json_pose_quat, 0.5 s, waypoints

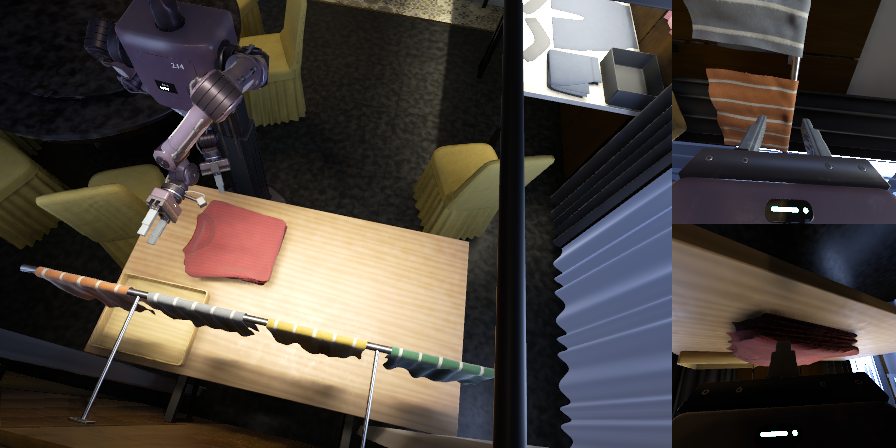R 189 49 883, 66 35 -67, -47 88 0, 0. L 589 75 1286, 99 -11 -3, 3 0 100, 51. Base. Camera 929 626 2265, -45 -6 -89, -21 98 4
{"right": {"position": [0.189, 0.049, 0.883], "rotation": [0.395, -0.223, 0.886, 0.097], "gripper": 0.000}, "left": {"position": [0.589, 0.075, 1.286], "rotation": [0.519, 0.534, 0.482, 0.462], "gripper": 0.051}, "base": [0.000, 0.000, 0.000]}

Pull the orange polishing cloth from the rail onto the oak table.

{"right": {"position": [0.189, 0.050, 0.883]}, "left": {"position": [0.586, 0.062, 1.279], "rotation": [0.523, 0.533, 0.490, 0.449]}}
